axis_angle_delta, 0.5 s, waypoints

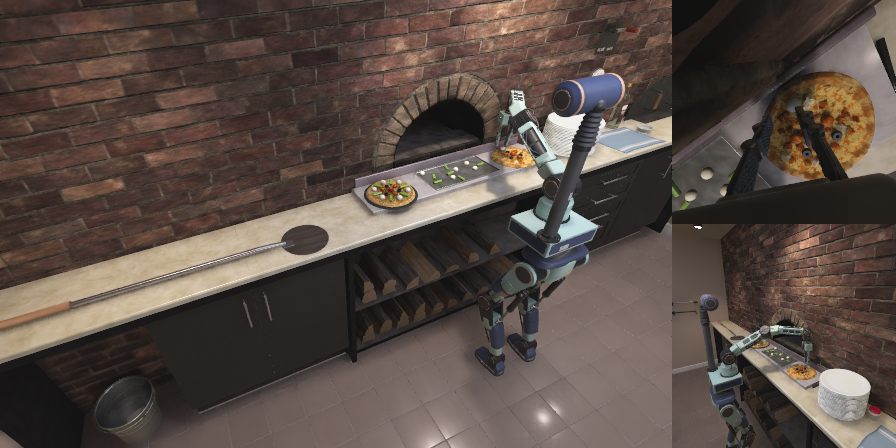R 642 -265 74, 6 0 -100, -33 -94 -3, 42. Base. Camera -863 1353 1030, 75 -28 -60, -38 -92 -5

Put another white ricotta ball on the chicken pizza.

position: -1.9 19.0 1.4; rotation: -0.14 0.99 0.00 3.1
base: 0.0 0.0 0.0
